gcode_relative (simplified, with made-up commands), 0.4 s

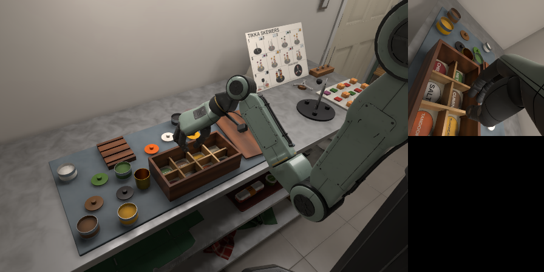R 501 -148 114, 17 -17 -97, 82 57 4, 15, tips 19 39 149, 30 73 150, 8 73 150, -13 49 79. Base. Camera 255 468 704, 24 -73 -64, -94 -35 5

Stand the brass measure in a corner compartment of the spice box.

G91 G1 X42.4 Y65.5 Z6.8 A4.7 B4.9 C-21.2 S15.3
